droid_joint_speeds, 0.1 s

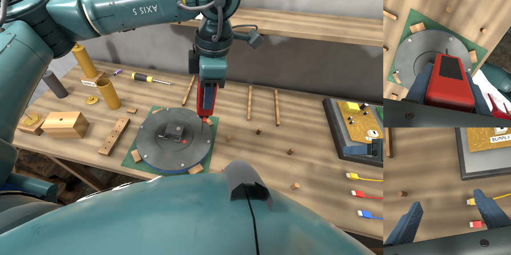R joints 78 91 -90 128 -117 56 40, 412 -365 133, 49 4 -87, 9 -100 0, 76. L joints 93 25 -82 104 -85 99 4, 413 56 227, -1 1 -100, -97 -25 1, 42. Torso joints 398. Base. Head 14 53. Camera 101 17 517, 58 15 -80, 24 -97 0

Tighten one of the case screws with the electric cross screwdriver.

[0.00, 0.00, 0.00, 0.00, 0.00, 0.00, 0.00, 0.30, -0.12, -0.06, -0.09, -0.01, -0.14, -0.11, 0.02, 0.71, 0.000, 0.000, 0.000, 0.00, 0.00, 0.00]
